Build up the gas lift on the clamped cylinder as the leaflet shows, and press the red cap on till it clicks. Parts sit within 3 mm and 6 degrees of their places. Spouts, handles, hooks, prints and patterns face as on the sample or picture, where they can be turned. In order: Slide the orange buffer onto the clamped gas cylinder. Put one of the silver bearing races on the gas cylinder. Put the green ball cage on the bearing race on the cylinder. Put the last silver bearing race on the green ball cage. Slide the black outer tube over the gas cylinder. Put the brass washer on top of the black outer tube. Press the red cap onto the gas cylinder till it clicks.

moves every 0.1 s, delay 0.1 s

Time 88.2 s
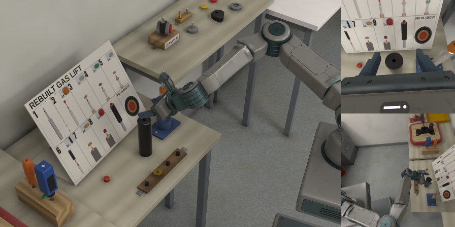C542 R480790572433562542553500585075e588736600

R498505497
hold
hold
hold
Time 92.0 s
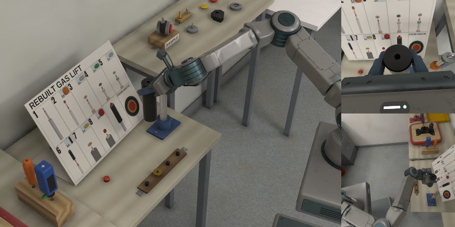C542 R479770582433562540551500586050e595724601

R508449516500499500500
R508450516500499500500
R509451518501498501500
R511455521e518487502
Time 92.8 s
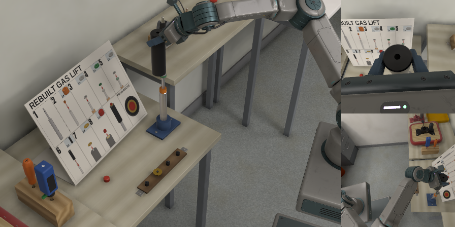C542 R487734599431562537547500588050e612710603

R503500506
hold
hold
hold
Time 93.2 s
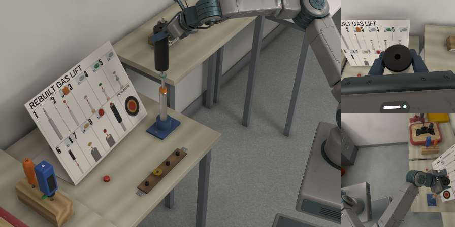C542 R489733603430562536546500589050e614711604

hold
hold
R502502502500500501500
R503506505
R504511508
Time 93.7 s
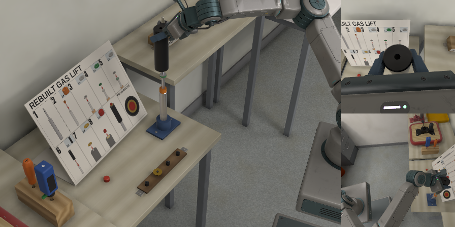C542 R489734603430562536546500589050e615711604

R504514507499500501500
R503516503
R502516501500500500500e500510505
R500519500
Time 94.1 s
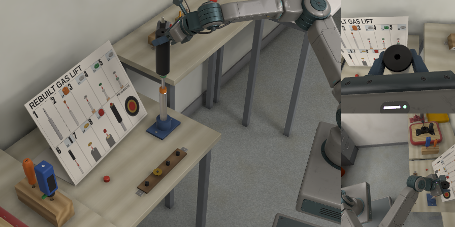C542 R490740605429561536546502589050e617714607

R500522499
R501525499
R501525500
R501521500
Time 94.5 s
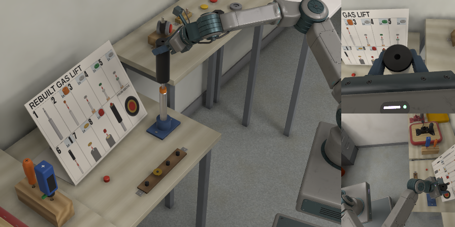C542 R490750605429561536546501589050e617719609

R501513500
R501505499
hold
hold
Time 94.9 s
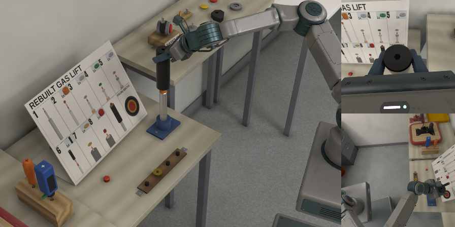C542 R490757605429561536546501589050e617721610

R500500500
R500502499
R500505499e499507502
R500507499e499507502
hold
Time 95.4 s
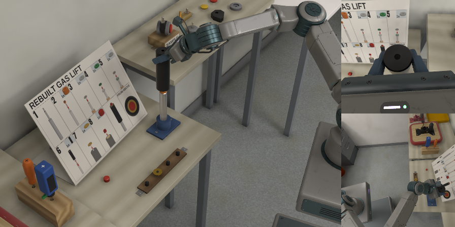C542 R490758605429561536546501589050e616723610

hold
R501499500
hold
hold
hold
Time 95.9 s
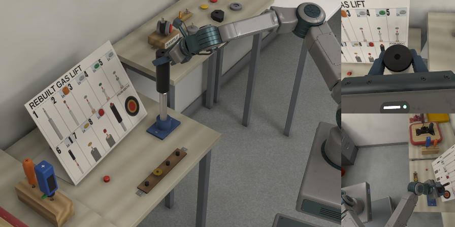C542 R490760605429561536546501589050e616724610

R501503499
R500508500
R500512500
R500514500
R501518500
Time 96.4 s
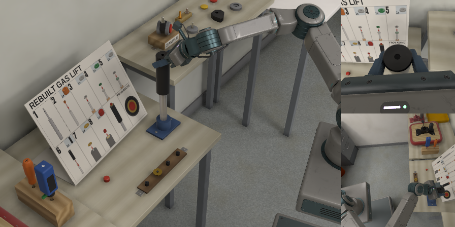C542 R490763605429561536546501589050e616725611

R501522499
R501523499e498516504
R501521500
R501518500
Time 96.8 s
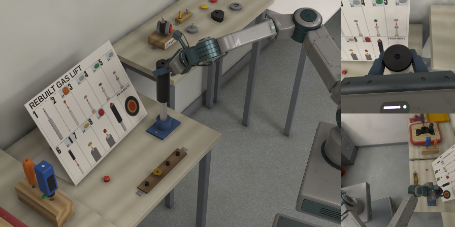C542 R490772605429561536546501589050e615731612

R500514499
R500511499
R501510500
R501508500
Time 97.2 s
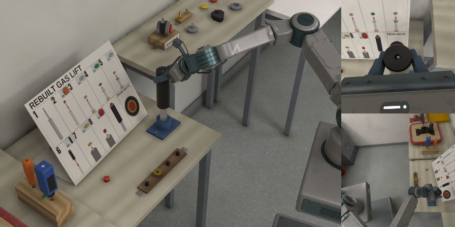C542 R490779605429561536546501589050e615735613

R501505500
hold
hold
R500500500500500500520
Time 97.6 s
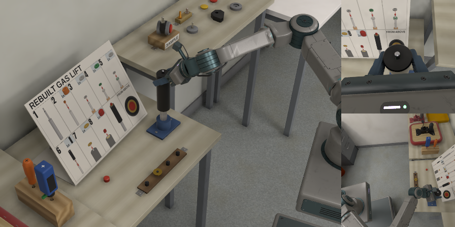C542 R490782605429561536546501589050e615736613

hold
hold
hold
hold
hold
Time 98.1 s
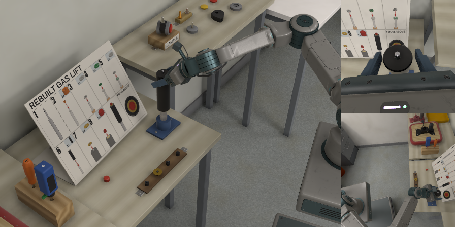C542 R490782605429561536546501589070e615736613

R503497498
R507493496
R513488493
R519485488e514491502
R522492480500499500500
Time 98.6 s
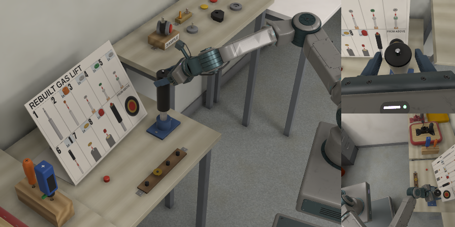C542 R493779604429561536546501589070e617734614

R522504472500499500496
R518517466500499499500
R515526463500498499494
R512531461e488518501
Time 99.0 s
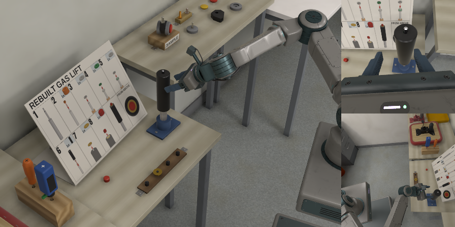C542 R502780592429561535545501589066e621733614

R510532462500499499497e482522499
R505532461500498499500
R501532461500498499497
R497532462
